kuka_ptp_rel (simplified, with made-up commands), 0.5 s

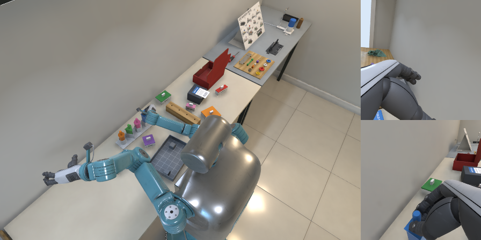R joints 45 8 -30 75 -22 -85 120, 663 -235 145, 66 10 -74, 12 -99 -3, 8, tips 15 32 124, 20 55 125, 4 55 125. L joints 85 -22 30 124 -55 -103 29, 478 379 544, 84 -14 -53, -17 -99 0, 96, tips 15 12 123, 21 -106 124, 4 -106 125. Torso joints 383. Base. Camera -112 453 1381, 35 -50 -79, -79 -61 3

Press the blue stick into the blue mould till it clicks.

R: PTP_REL {A1 -2.40, A2 0.94, A3 -0.16, A4 -0.69, A5 0.47, A6 4.49, A7 0.02}
R: GRIP(0.0)
